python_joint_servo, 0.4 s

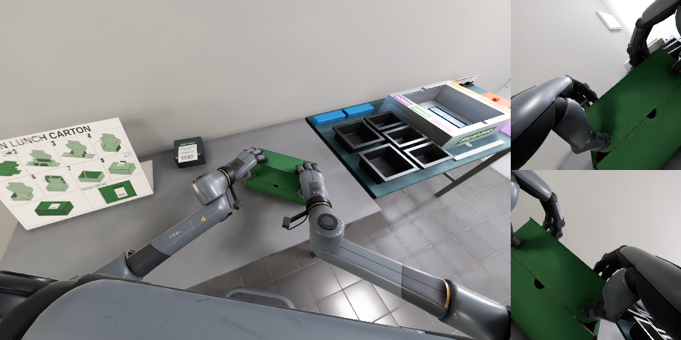R joints 13 53 -63 121 -47 -58 96, 499 -92 928, 62 7 -78, 77 10 63, 49, tips 16 16 124, 27 83 124, 6 80 125, -15 77 121. L joints -2 34 -37 117 -7 -22 34, 535 60 926, 52 -32 -79, -67 42 -62, 52, tips 17 -15 123, 27 -85 125, 6 -81 125, -15 -77 121. Torso joints 696. Base. Head 8 52. Camera 122 11 1444, 61 9 -79, 14 -99 0
right.servo_j([0.221, 0.924, -1.100, 2.108, -0.828, -1.011, 1.674])
right.gripper.move(0.049)
right.move_thumb(0.016, 0.016, 0.124)
right.move_index(0.027, 0.083, 0.124)
right.move_middle(0.006, 0.080, 0.125)
right.move_ring(-0.015, 0.077, 0.121)
left.servo_j([-0.028, 0.597, -0.648, 2.040, -0.128, -0.378, 0.596])
left.gripper.move(0.052)
left.move_thumb(0.017, -0.015, 0.123)
left.move_index(0.027, -0.085, 0.125)
left.move_middle(0.006, -0.081, 0.125)
left.move_ring(-0.015, -0.077, 0.121)
torso.move(0.696)
base.move(0.000, 0.000, 0.000)
head.move(0.141, 0.909)

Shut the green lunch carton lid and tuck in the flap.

right.servo_j([0.210, 0.903, -1.098, 2.056, -0.944, -0.994, 1.750])
right.gripper.move(0.027)
right.move_thumb(0.017, 0.023, 0.123)
right.move_index(0.027, 0.077, 0.124)
right.move_middle(0.006, 0.077, 0.124)
right.move_ring(-0.015, 0.074, 0.121)
left.servo_j([-0.057, 0.543, -0.622, 1.989, -0.165, -0.261, 0.576])
left.gripper.move(0.032)
left.move_thumb(0.018, -0.022, 0.123)
left.move_index(0.027, -0.079, 0.125)
left.move_middle(0.006, -0.077, 0.124)
left.move_ring(-0.015, -0.075, 0.121)
